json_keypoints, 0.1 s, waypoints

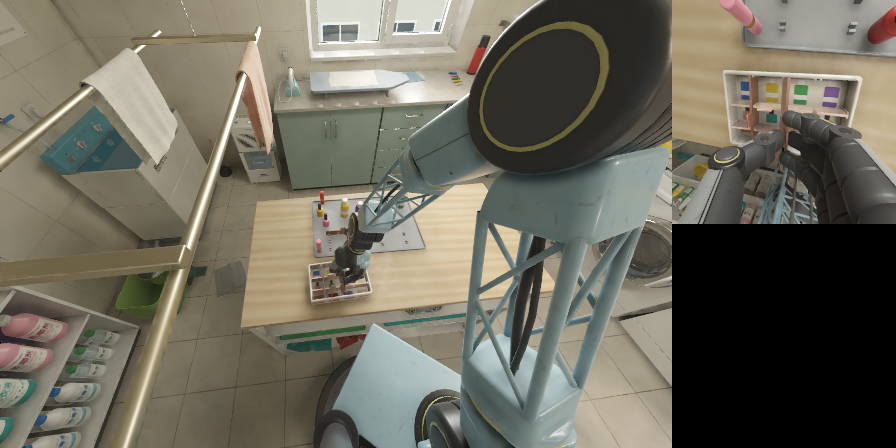R 319 397 107, -12 15 -98, 62 -76 -19, 0, tips 0 -10 175, 30 6 176, 0 12 179, -30 5 176. Base. Head 31 53. Camera 3 242 875, 51 31 -80, 51 -86 0
{"arm": {"points": [333.5, 379.0, 225.0, 312.9, 404.3, 109.1, 325.3, 389.0, 105.3], "thumb": [0.0, -10.1, 175.5], "index": [30.3, 6.3, 176.0], "middle": [0.0, 12.0, 178.9], "ring": [-30.3, 4.8, 175.9]}, "base": [0.0, 0.0, 0.000], "head": [0.539, 0.929]}

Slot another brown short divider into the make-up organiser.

{"arm": {"points": [332.3, 378.6, 216.2, 311.5, 403.8, 100.3, 324.0, 388.6, 96.5], "thumb": [0.0, -2.0, 171.5], "index": [30.3, 5.8, 175.7], "middle": [0.0, 1.5, 174.6], "ring": [-30.3, 4.6, 176.3]}, "base": [0.1, 0.0, 0.000], "head": [0.537, 0.929]}
